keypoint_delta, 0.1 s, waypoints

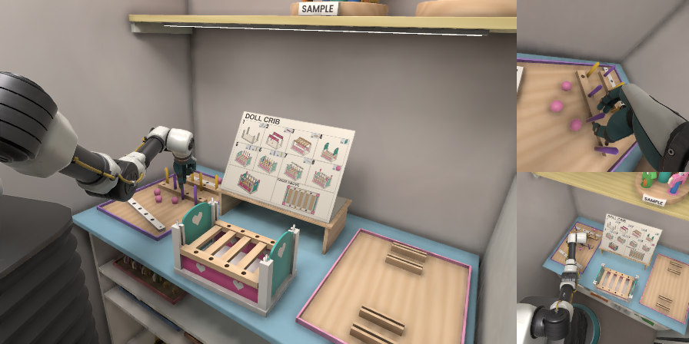R -268 523 1082, 0 100 0, -15 0 99, 27, tips 15 25 124, 23 67 125, 6 68 125, -10 40 66, -21 39 59. Base. Camera 601, 1 40 92, 100 -3 0

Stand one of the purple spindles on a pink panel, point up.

R500501500499500508501500491t499504500i500495500m500494500r500501499l500500500 B500501500
